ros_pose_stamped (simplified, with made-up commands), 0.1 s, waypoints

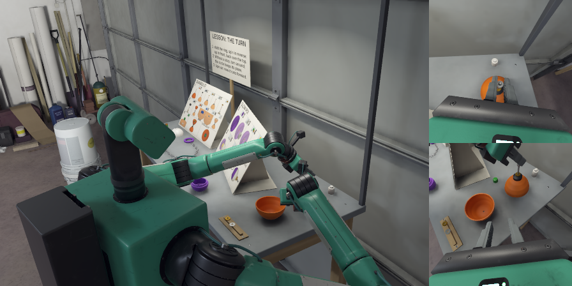R 607 -64 132, 51 48 -71, 69 -73 1, 34. L 813 14 126, 61 -35 -71, -51 -86 0, 14. Base. Camera -292 -696 871, 60 68 -42, 73 -68 -7
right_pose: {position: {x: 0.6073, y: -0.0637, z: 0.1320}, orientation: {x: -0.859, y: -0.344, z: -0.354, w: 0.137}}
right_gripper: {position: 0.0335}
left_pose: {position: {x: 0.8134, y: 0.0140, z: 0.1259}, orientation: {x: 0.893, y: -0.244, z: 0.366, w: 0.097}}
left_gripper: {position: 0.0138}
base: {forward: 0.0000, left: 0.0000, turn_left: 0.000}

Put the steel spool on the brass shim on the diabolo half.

right_pose: {position: {x: 0.6075, y: -0.0635, z: 0.1319}, orientation: {x: -0.859, y: -0.343, z: -0.355, w: 0.137}}
left_pose: {position: {x: 0.8137, y: 0.0143, z: 0.0973}, orientation: {x: 0.894, y: -0.238, z: 0.366, w: 0.098}}
left_gripper: {position: 0.0078}
base: {forward: 0.0004, left: 0.0002, turn_left: 0.000}
